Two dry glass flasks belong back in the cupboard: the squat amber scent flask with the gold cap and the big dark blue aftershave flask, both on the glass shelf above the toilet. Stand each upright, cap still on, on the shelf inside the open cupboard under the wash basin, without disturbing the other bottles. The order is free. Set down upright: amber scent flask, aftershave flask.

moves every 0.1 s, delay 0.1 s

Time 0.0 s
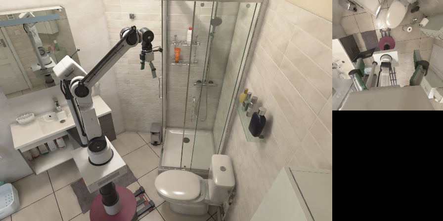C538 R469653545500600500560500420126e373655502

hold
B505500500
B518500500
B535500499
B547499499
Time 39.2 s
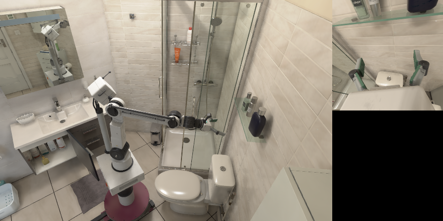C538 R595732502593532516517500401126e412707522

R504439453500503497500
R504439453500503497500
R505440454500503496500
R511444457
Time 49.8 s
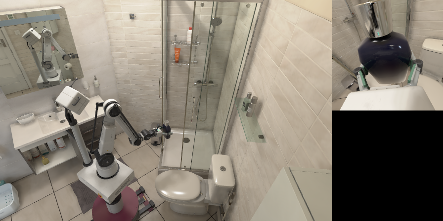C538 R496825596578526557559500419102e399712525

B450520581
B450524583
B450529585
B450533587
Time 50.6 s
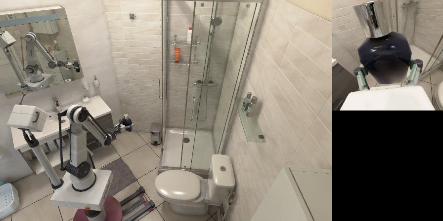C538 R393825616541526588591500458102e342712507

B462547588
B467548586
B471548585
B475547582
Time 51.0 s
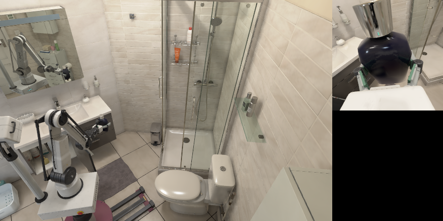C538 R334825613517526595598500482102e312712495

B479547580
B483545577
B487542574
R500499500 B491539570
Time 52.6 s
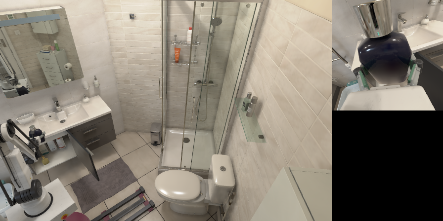C538 R203825573461526588592500540102e251712462

hold
hold
hold
hold
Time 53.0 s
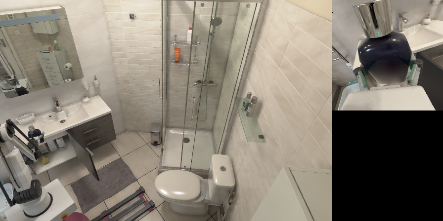C538 R202825573461526588591500540102e251712462

hold
hold
R500500500
R500503500e500504499
R500509500e500509499
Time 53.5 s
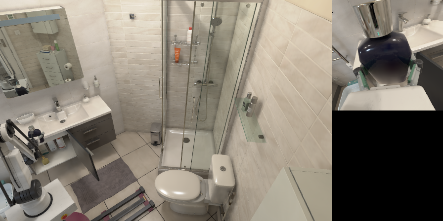C538 R202825572461526588591500540102e251712462

R500516499e501516498
R500522499e500522500
R500528500e499527502
R500532500e498530505
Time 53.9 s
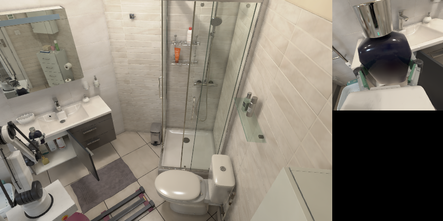C538 R202832572461526588591500540102e251718463

R500532500e498530505
R500531500e499529502
R500527500e501527499
R500527500e501527498
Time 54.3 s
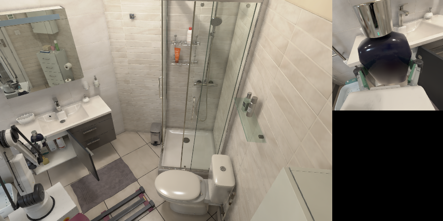C538 R202842572461526588591500540102e250728465

R501527500e501527498
R501527499e501527498
R500527500e500527499
R500526499e501527498
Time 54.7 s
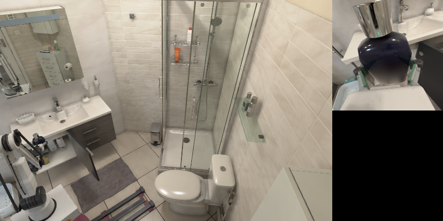C538 R203851572461526588591500540102e250737465

R500527500e501528498
R500528500e501529498
R500529500e501529499
R500529500e500529500
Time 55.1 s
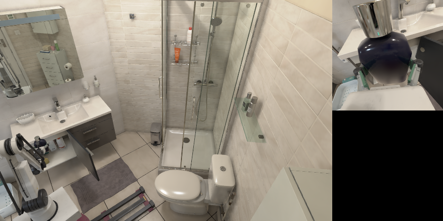C538 R202860572461526588591500540102e250746464

R500529499e500529500
R500529499e500529499
R500528500e501529498
R500529500e501529499
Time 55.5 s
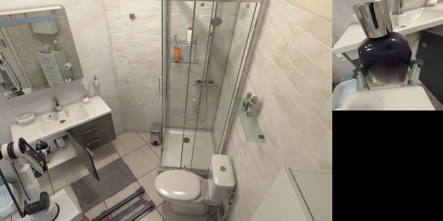C538 R202869572461526588591500540102e250755464

R500528500e501529499
R500527500e502528496
R500523500e504526491
R500517500e504521491
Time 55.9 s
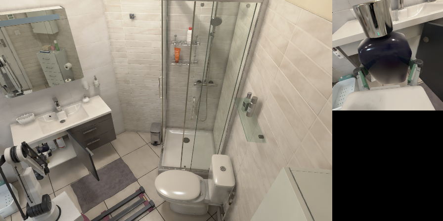C538 R202878572461526588591500540102e250764464

R500511499
R501505499
hold
hold
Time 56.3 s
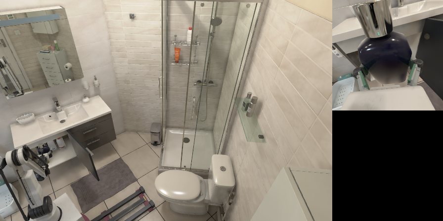C538 R202881572461526588591500540102e251768462

R500500500
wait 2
R499508506498500499500
R498517513496501498500
R497530523493501497500
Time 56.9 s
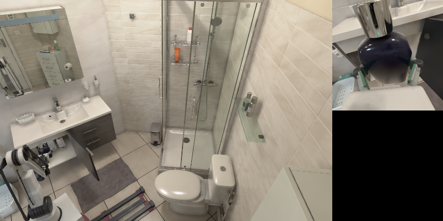C538 R202882573461527588591500540102e250768464

R497540530490502496500
R497550534488502495500
R497557536487502495500
R498561537487502495500
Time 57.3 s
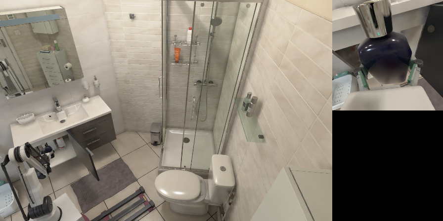C538 R201895582464537586592500539102e245775478

R498563536487502495500
R498563536488502496500
R496562536490502496500
R495562536491501497500
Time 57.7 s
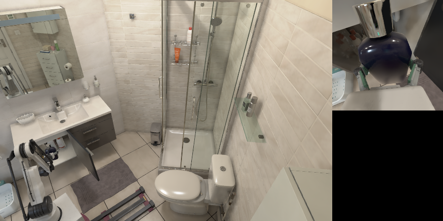C538 R200915594468549581593500537102e239787495

R493561536493501497500
R492561537494501498500
R490560537
R488558539
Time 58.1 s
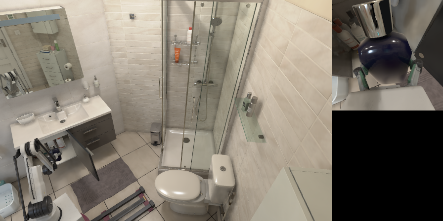C538 R198934606470556577593500536102e234802511

R487555540500500500500
R485549543503500501500
R483541547507500502500
R482532550510500503500
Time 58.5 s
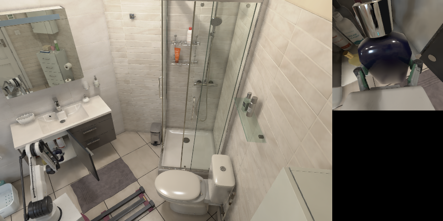C538 R193952619470555578593500536102e230820522

R481524552512500504500
R481517552515500505500
R481514552516500506500
R483514548517500506500
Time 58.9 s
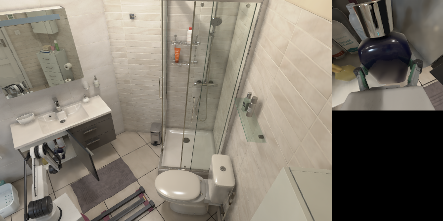C538 R187960635468543584593500535102e227838529

R485515542515500506500
R490516529511500504500
R494517517507500502500
R497516507
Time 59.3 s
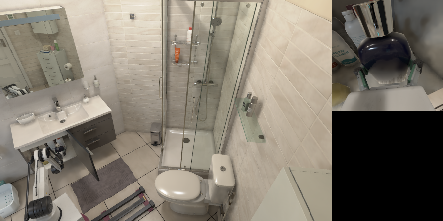C538 R182965647466529589593500535102e226851533

R499515502
R500510500
R500505500
R500502500500500500500
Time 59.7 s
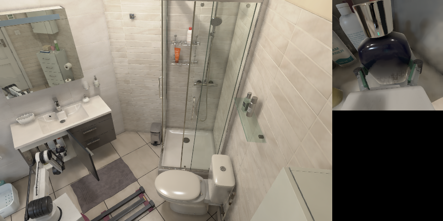C538 R181970649466526590593500535102e225858534

hold
hold
hold
R500501500500500500520
R500500500
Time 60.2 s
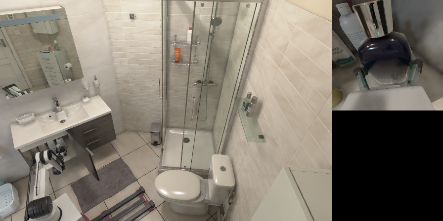C538 R181970649466526590593500536102e225858534

hold
R501497499
R503494491
R506488482
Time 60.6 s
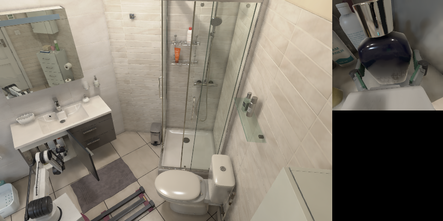C538 R181970649466526590593500536124e225857534

R510480472
R512471465
R513458465
R512445468
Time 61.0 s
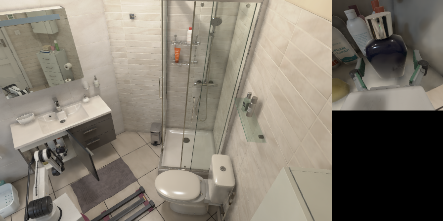C538 R185963641466526590593500536124e226846532

R511437471
R510433471
R511432469
R512434467
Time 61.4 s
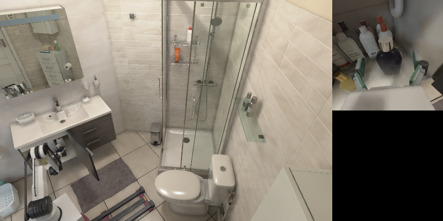C538 R188944631466526590593500536124e229825524

R512438466
R512445466
R510456471
R508468477
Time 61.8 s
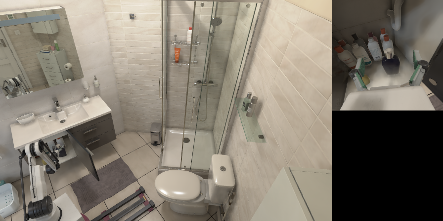C538 R192924620466527590593500536124e233807514

R505481486
hold
hold
hold
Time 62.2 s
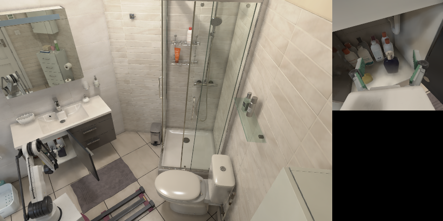C538 R194918616466526590593500536124e234802510

hold
hold
hold
hold
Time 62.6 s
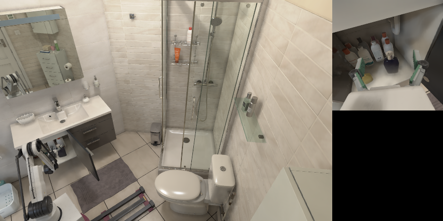C538 R194918616466526590593500536124e234802510

hold
hold
hold
hold
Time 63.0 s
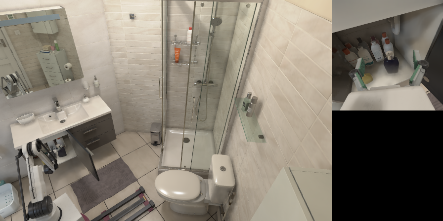C538 R194918616466526590593500536124e234802510

done
